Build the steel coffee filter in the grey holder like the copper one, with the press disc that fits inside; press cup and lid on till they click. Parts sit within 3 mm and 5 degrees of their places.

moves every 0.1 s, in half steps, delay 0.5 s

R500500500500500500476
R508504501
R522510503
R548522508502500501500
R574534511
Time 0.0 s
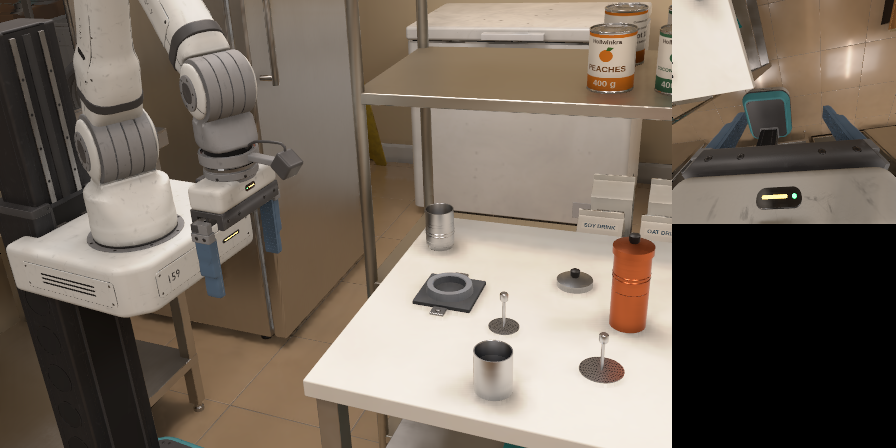C525 R466614464500600499450499414110e424502529

R593544513
R601548514
R601548514
R603548515
R603548515
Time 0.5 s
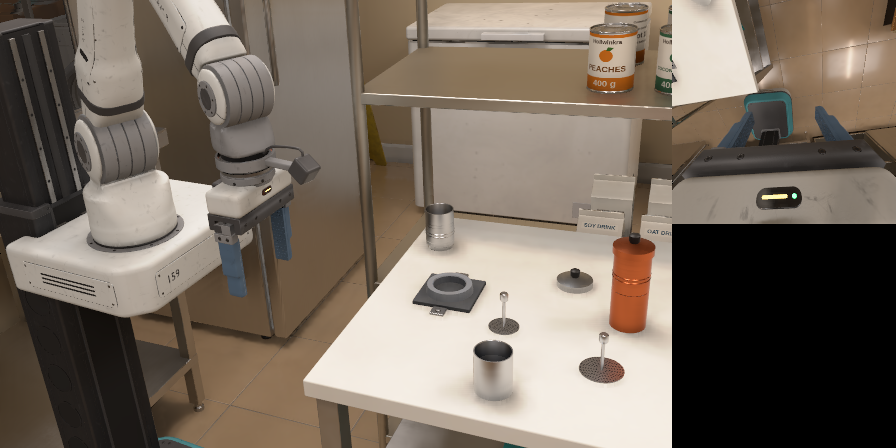C525 R475618466500600500450500414086e430505526

R603548515
R601548514
R601548514
R603548515
R603548515
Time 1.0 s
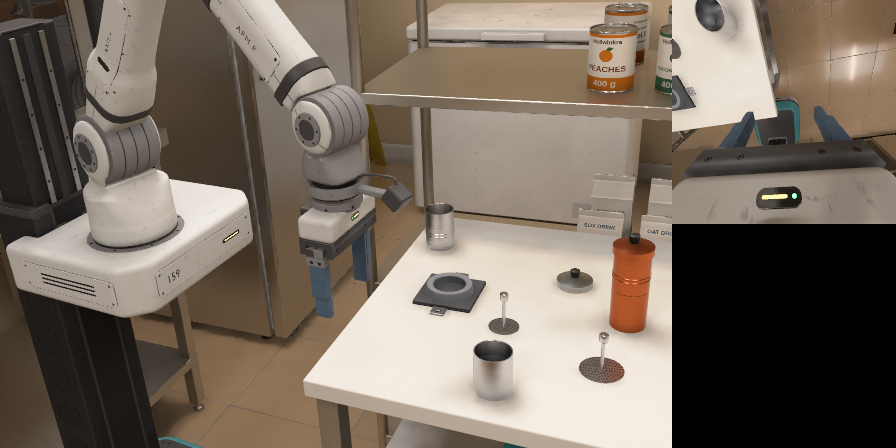C525 R503631470499600500450500414086e447514519

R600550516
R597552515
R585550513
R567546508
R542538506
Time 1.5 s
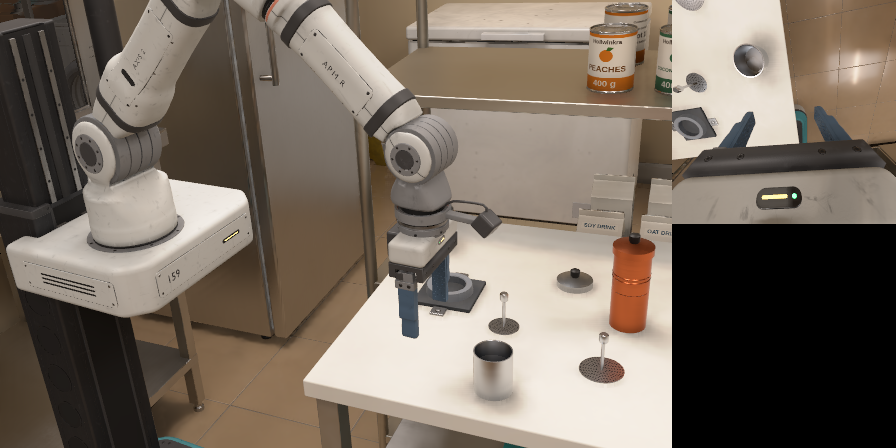C525 R527642473499600500450500414086e466528516

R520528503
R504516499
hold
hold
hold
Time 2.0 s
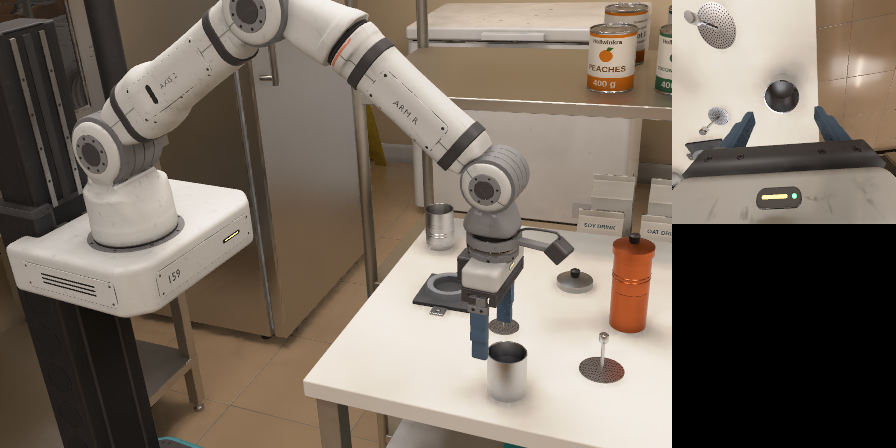C525 R546655476499600500449500414086e480543515

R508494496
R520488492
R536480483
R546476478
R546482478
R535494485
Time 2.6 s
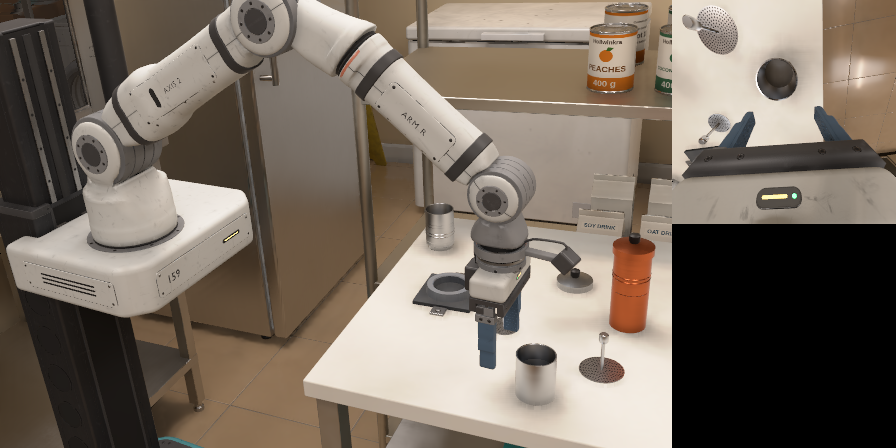C525 R547656476500600500449500414086e481545514

R518506491
R506510496
hold
R500502500
hold
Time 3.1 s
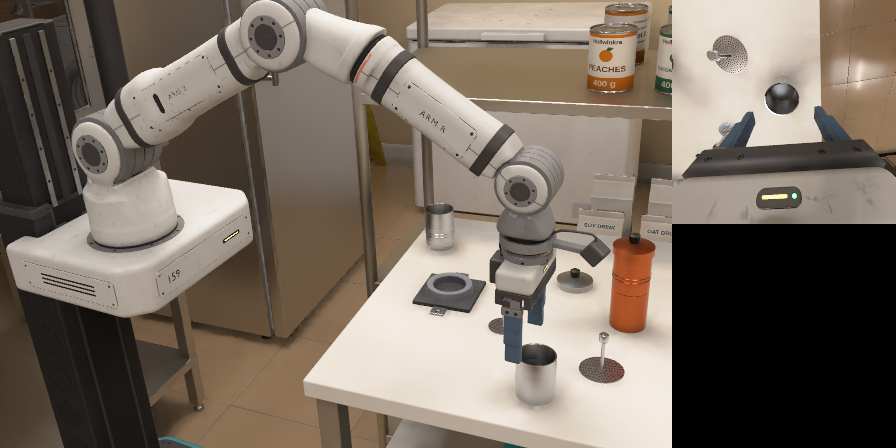C525 R556652472500600500449500414086e485552513

hold
R502512501500498500483
R502526501
R502540501500500500500
R500544500
R500536500
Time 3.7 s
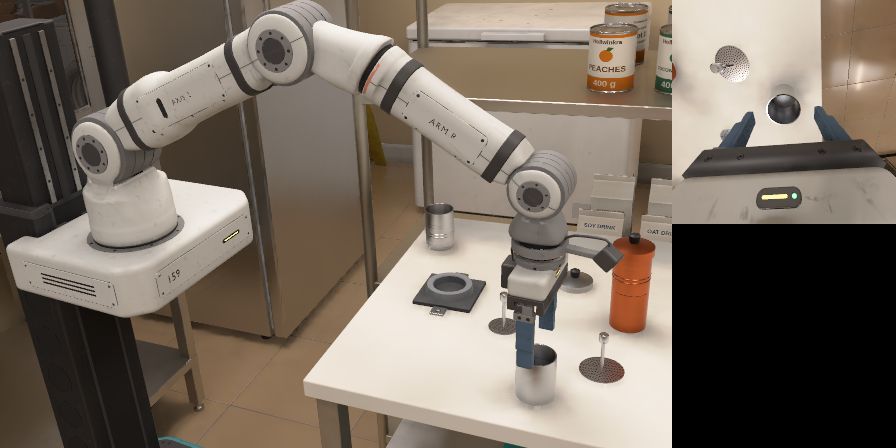C525 R558654471500600500449500414086e485554512

R500524500
R500510500
hold
hold
R500498500500500500469
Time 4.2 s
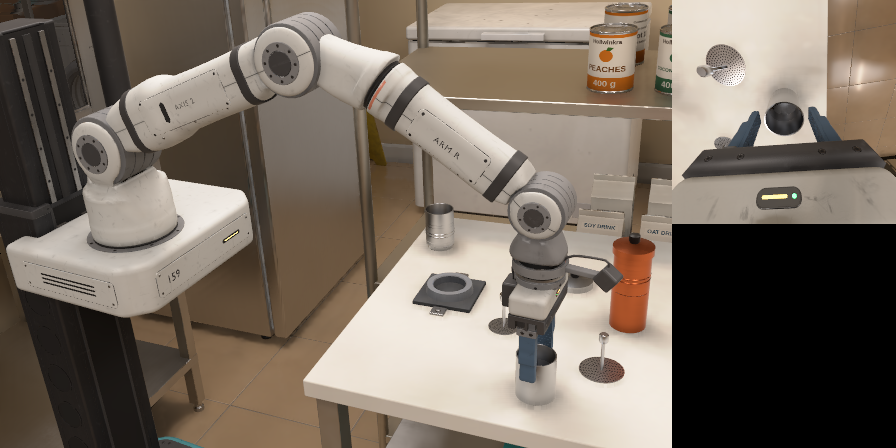C525 R558663471500600500450500413069e487559511

hold
hold
hold
hold
hold
hold
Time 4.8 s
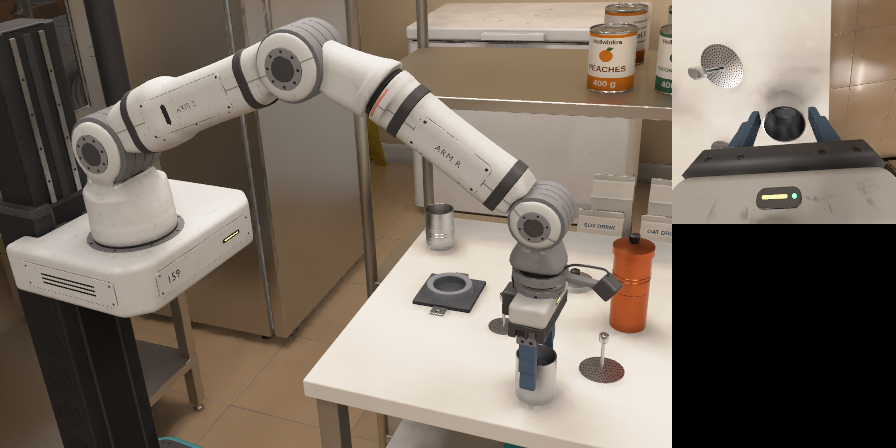C525 R558664471500600500450500413063e488560511

hold
R500484500
R499464504
R495434513
R491416531
R486418559
R479436584
R476464600
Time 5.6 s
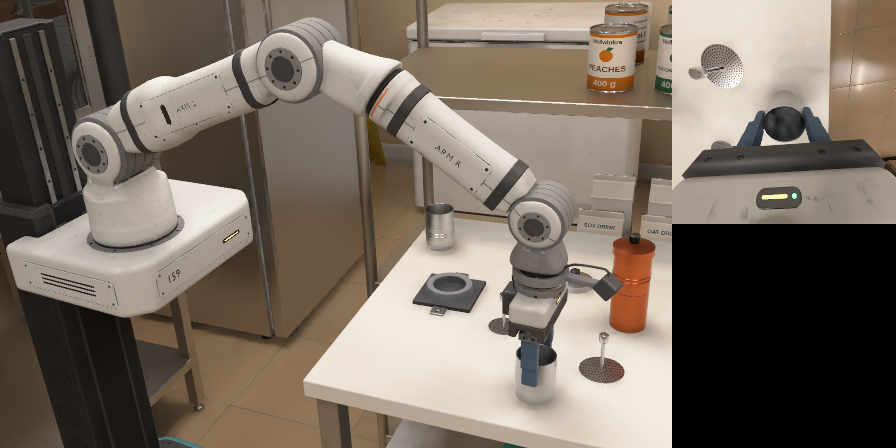C525 R558662471500600500450500414053e487558512

R473482607
R472496611
R472498611
R472502611
R472502611
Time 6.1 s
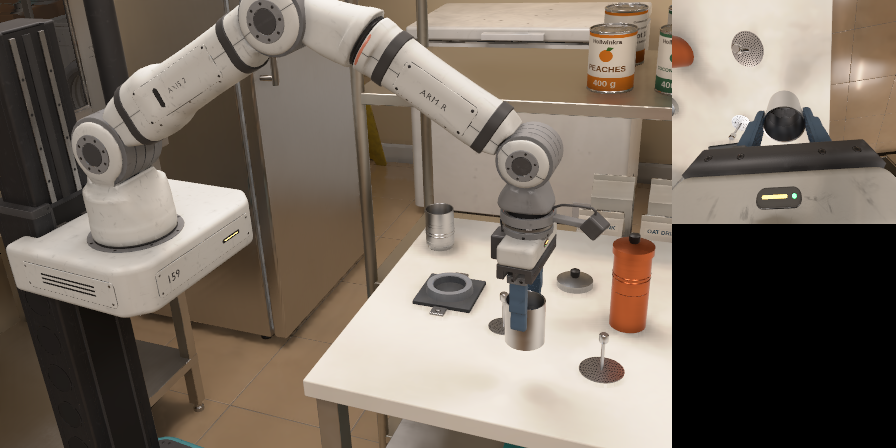C525 R555645484500600500450500414053e481540522

R474502612
R474504610500500500500
R473514607
R475524601
R481538578
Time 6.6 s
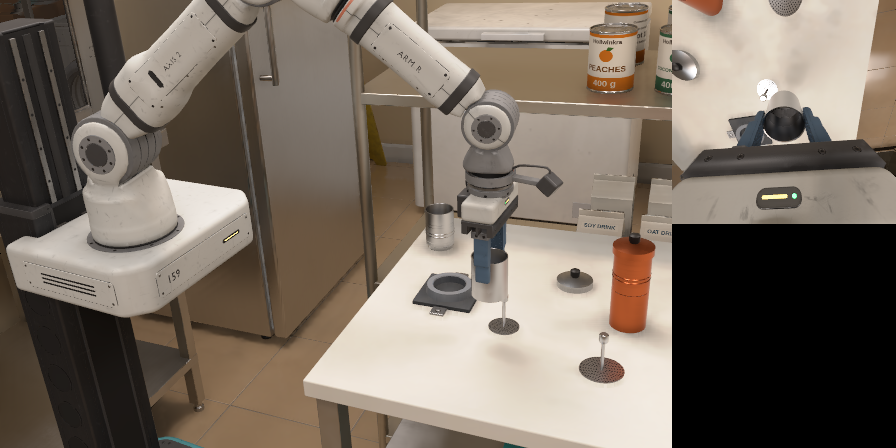C525 R548644512500600500450500413053e477529536

R489544551
R494538523
R497526508
R499512502
hold
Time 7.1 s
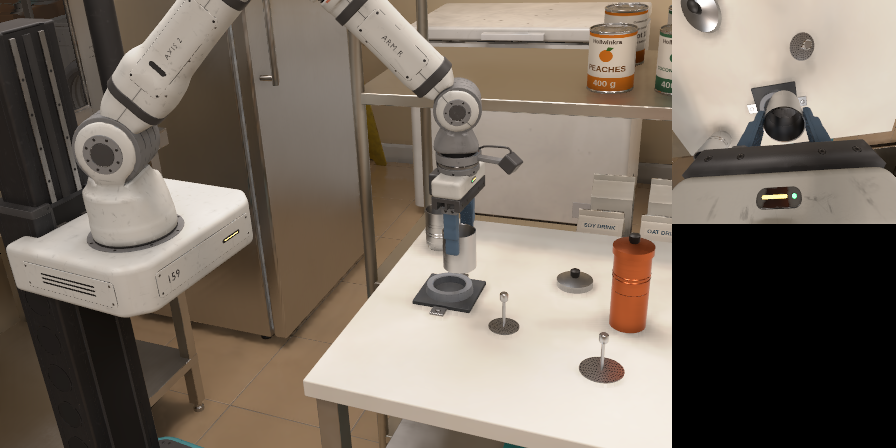C525 R541649540500600500450500413053e475525549

hold
hold
R496506494
R491514488
R493518491
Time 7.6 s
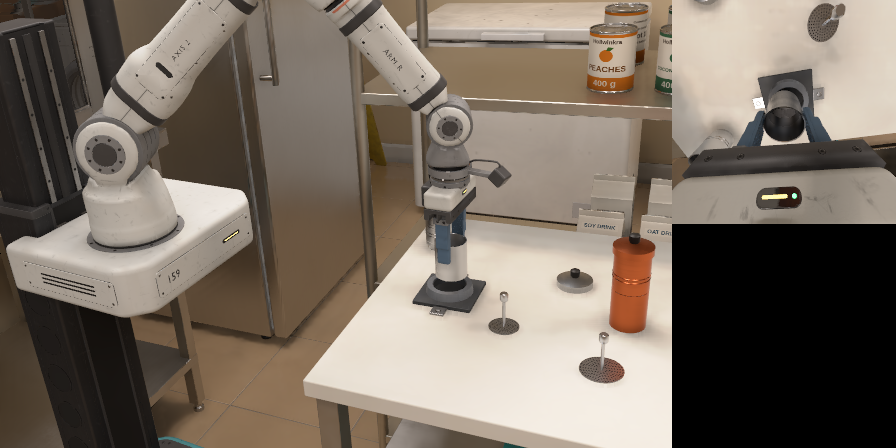C525 R540655544500600500450500413053e478527550

R498518495
R498518499
R500518500
R500518500
R500516500
hold
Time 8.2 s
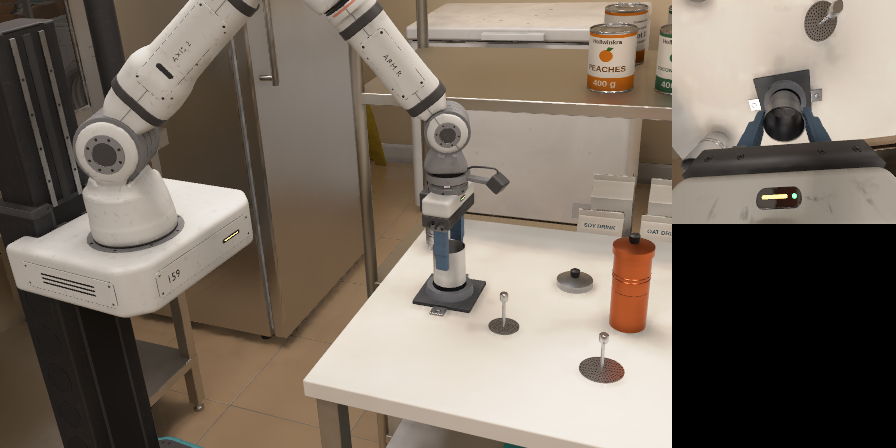C525 R539659542500600500450500413053e479529549

hold
R500506500500500500514
hold
hold
hold
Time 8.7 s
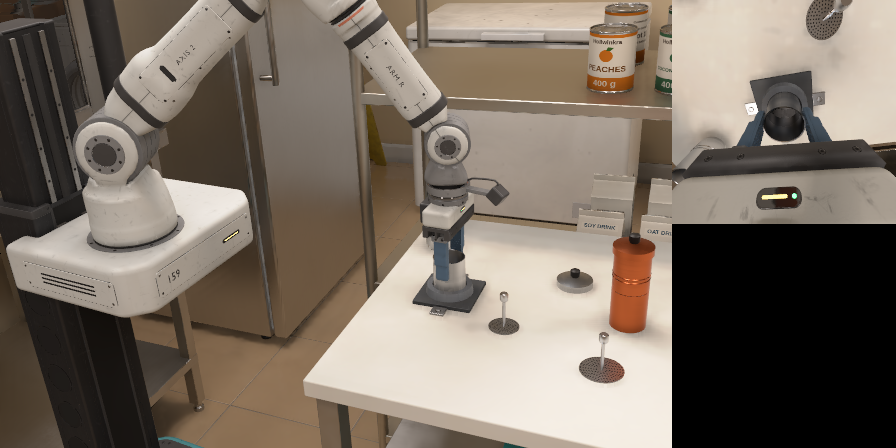C525 R539662542500600500450500413053e481531549

hold
hold
hold
hold
R498484499500500500519
R498468499
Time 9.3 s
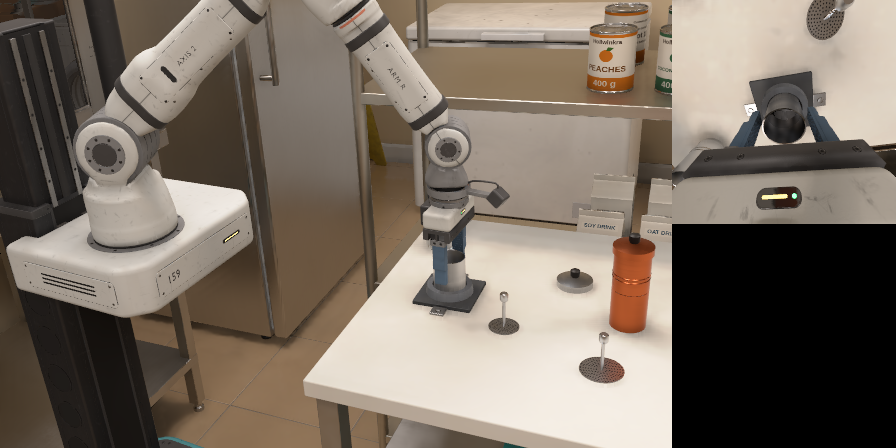C525 R539663542500600500450500413067e481531549

R499452502
R500444513
R503448541
R503460571
R505474595
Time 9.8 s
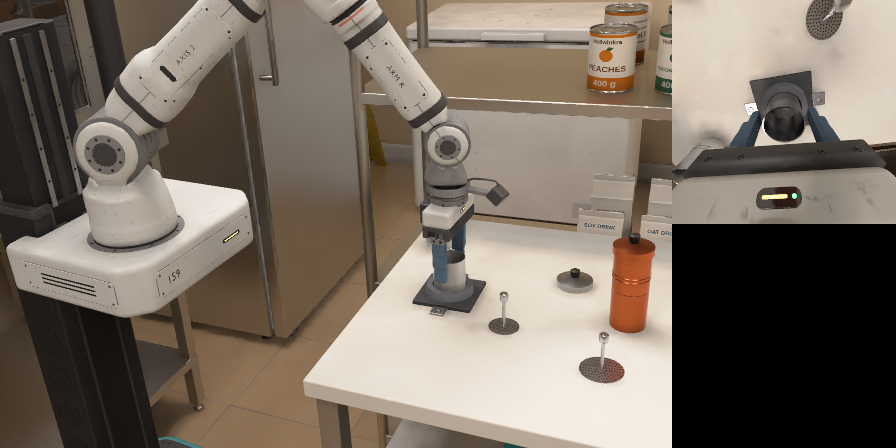C525 R539660542500600500450500413075e480529549

R506484604
R505490608
R505494608
R506498606
R505502601
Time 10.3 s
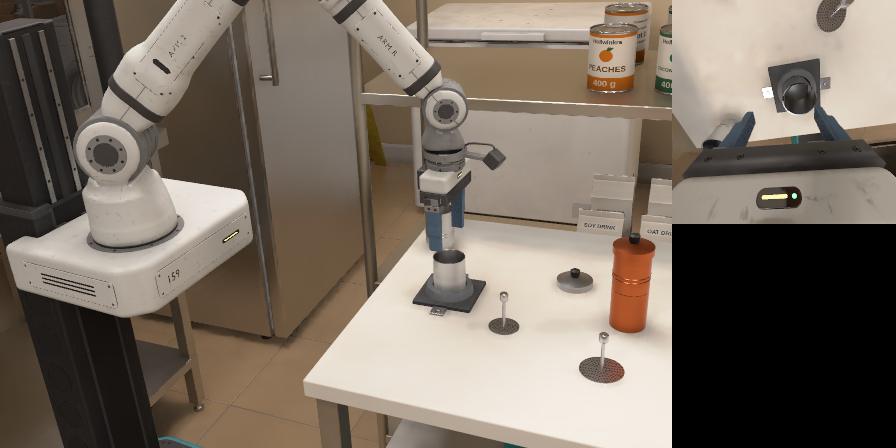C525 R540649554500600500450500413086e474524556

R506508587
R503514565
R503518535
R500516513
R499510502500500500500
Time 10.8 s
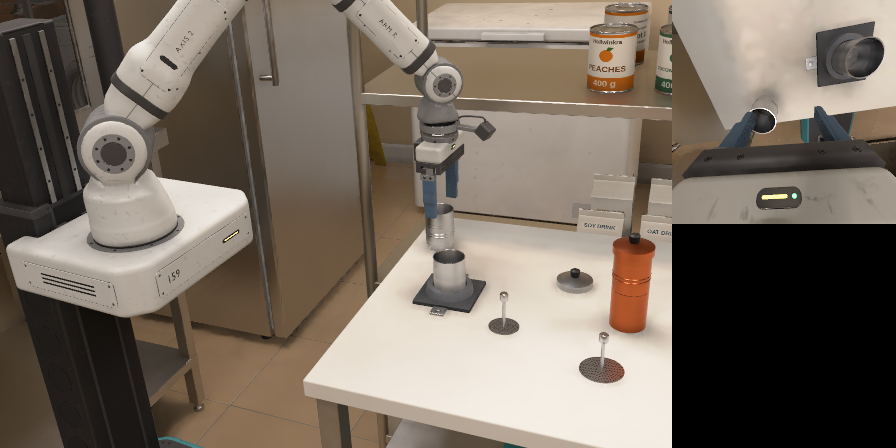C525 R541648581500600500450500414086e474525570

hold
hold
hold
R498510493
R498522489500500500483
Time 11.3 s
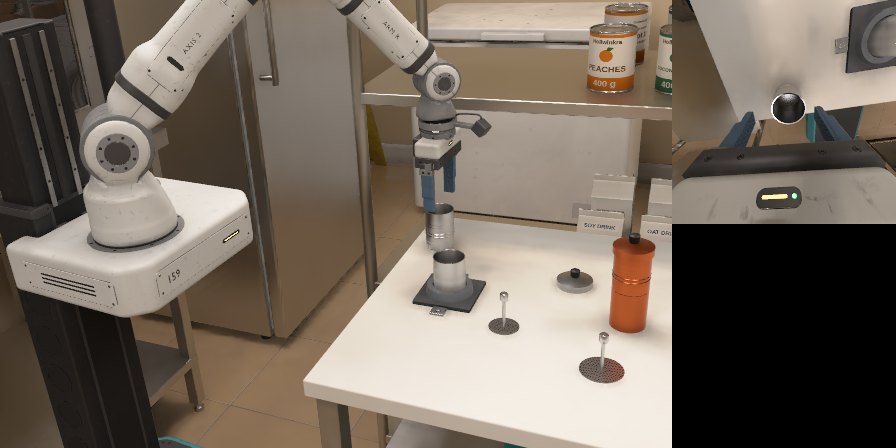C525 R541651590500600500450500414086e476528575

R498536489
R500542494
R501536498
R500522500
R500508500
hold
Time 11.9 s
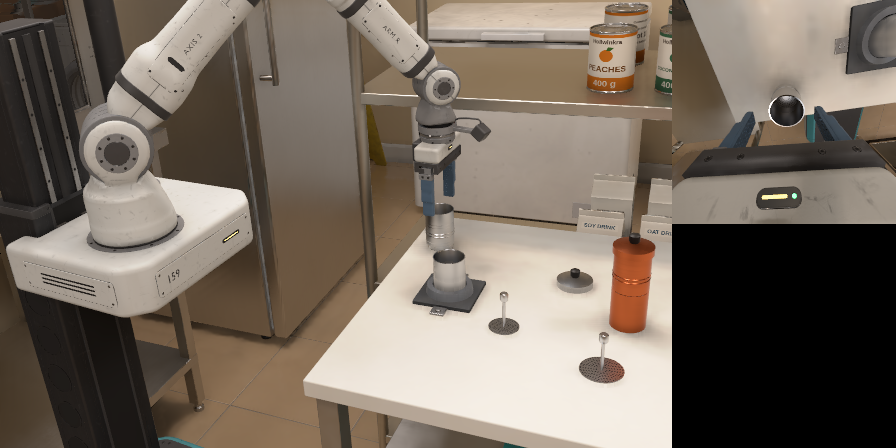C525 R541655589500600500450500413078e478529574

hold
R500500500500500500469
hold
hold
hold
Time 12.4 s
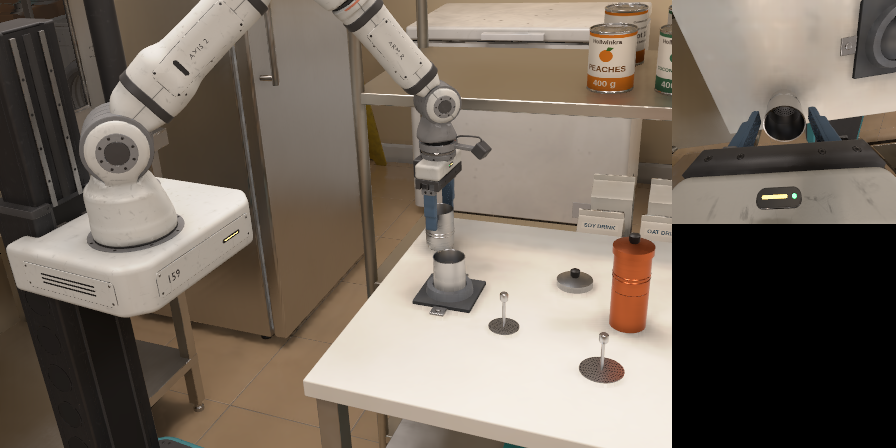C525 R541661588500600500450500413069e481532575

hold
hold
hold
hold
hold
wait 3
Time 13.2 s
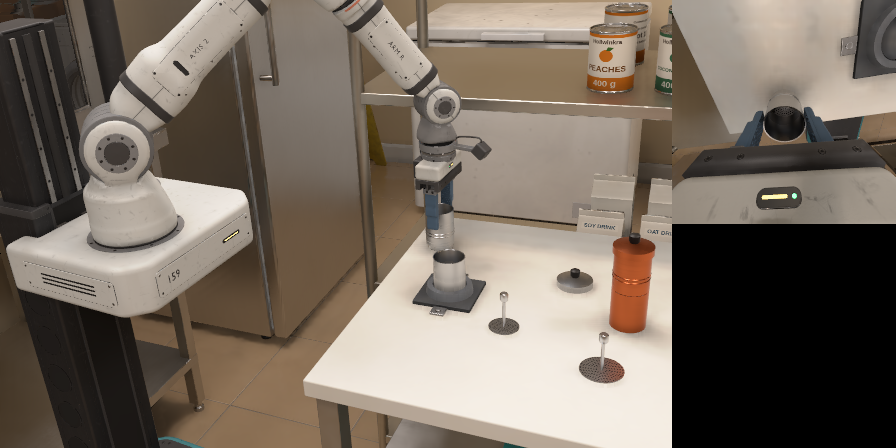C525 R541661588500600500450500413053e481532575

R498484499
R499464496
R499436478
R497418454
R495422428
R494438409
R494458394
R495468388
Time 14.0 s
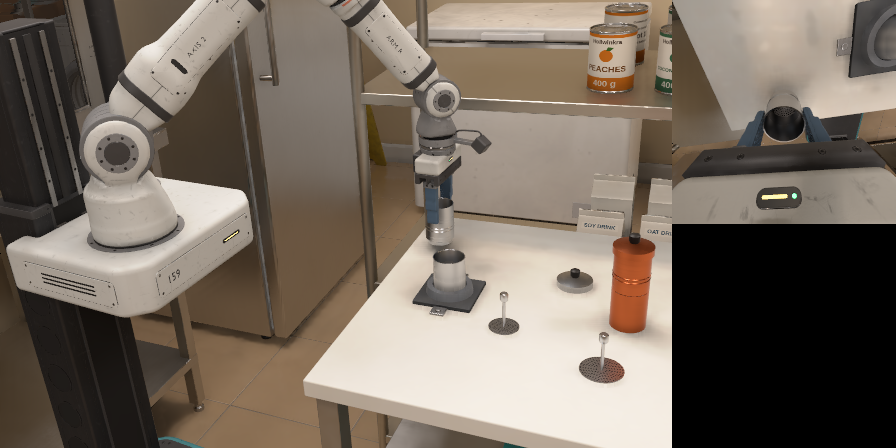C525 R541654587500600500450500413053e478529573

R493476387
R493480392
R495490405
R497500425
R498510457
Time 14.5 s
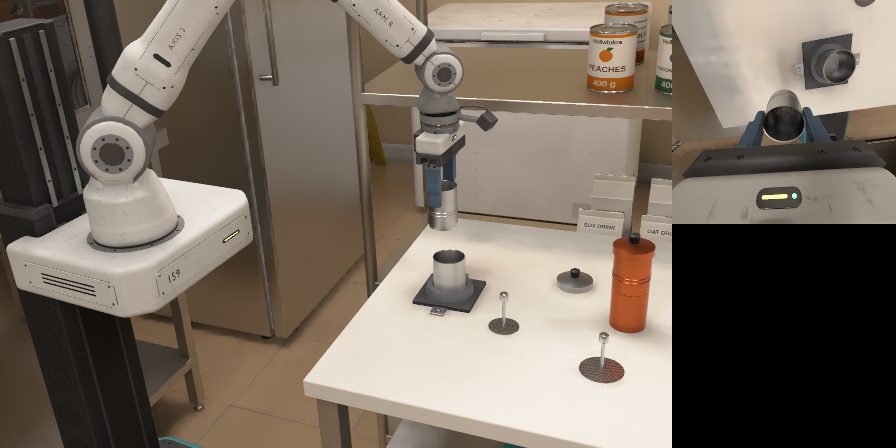C525 R540639561500600500450500413053e470520560

R498514482
R499510497
R500504500
hold
hold
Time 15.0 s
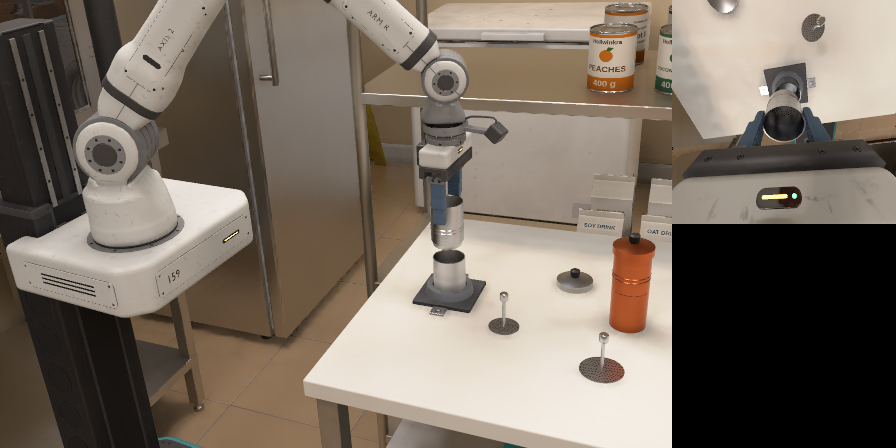C525 R539638542500600500450500414053e469519550

R500506500
R500514500
R500518500
R500518500
R500516500
R500514500
